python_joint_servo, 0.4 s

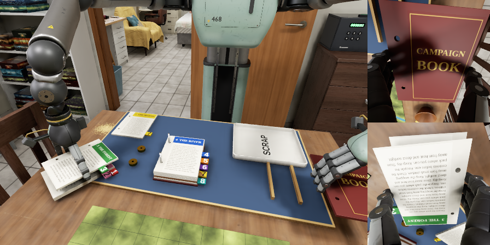R joints 97 46 -125 71 -64 13 -117, 589 -431 59, -1 -1 -100, -60 -80 2, 126, tips 0 -77 144, 23 67 146, 0 67 146, -23 67 146. L joints 103 36 -123 78 -66 17 41, 615 292 120, 0 -4 -100, 4 100 -4, 126, tips 0 78 143, 23 -72 146, 0 -72 146, -23 -72 146. Torso joints 720. Base. Camera 1013 -24 506, -83 -15 -54, -17 99 -1
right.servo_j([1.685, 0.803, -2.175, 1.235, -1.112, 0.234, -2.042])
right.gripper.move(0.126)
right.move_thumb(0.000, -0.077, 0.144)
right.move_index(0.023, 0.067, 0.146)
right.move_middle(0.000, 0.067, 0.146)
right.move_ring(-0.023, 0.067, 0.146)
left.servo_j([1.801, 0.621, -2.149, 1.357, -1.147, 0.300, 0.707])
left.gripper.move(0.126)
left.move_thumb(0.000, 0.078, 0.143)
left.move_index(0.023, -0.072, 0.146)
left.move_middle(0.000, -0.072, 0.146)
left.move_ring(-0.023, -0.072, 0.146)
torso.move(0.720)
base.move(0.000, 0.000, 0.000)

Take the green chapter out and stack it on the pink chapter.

right.servo_j([1.610, 0.778, -2.181, 1.133, -1.057, 0.253, -2.056])
right.gripper.move(0.111)
right.move_thumb(0.000, -0.063, 0.149)
right.move_index(0.023, 0.059, 0.148)
right.move_middle(0.000, 0.057, 0.148)
right.move_ring(-0.023, 0.059, 0.149)
left.servo_j([1.802, 0.621, -2.149, 1.357, -1.148, 0.300, 0.708])
left.gripper.move(0.117)
left.move_thumb(0.000, 0.058, 0.150)
left.move_index(0.023, -0.063, 0.148)
left.move_middle(0.000, -0.061, 0.149)
left.move_ring(-0.023, -0.062, 0.149)
